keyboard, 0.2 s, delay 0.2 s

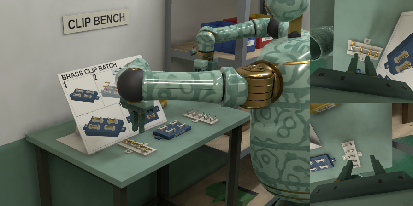R 215 531 1724, 1 100 1, 67 -1 74, 52. L -56 578 1364, 1 100 1, -75 0 66, 20. Base. Camera 661, 0 33 94, 100 0 0

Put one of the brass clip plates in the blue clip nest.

L> d6 f13 s9 k1
